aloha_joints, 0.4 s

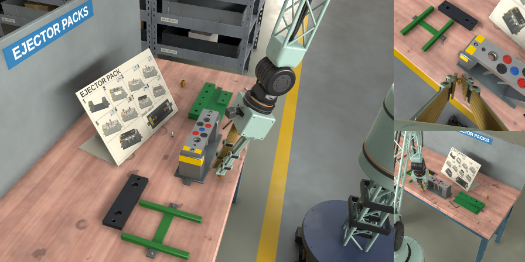R joints 61 45 124 -2 -9 2, 397 -648 55, 17 -30 -94, -87 -49 0, 16. Torso joints 234. Camera 1184 -546 821, -76 -18 -63, -28 96 6
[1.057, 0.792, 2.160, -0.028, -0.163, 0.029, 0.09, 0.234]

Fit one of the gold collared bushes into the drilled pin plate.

[1.079, 0.683, 2.118, -0.079, -0.013, 0.082, 0.00, 0.234]
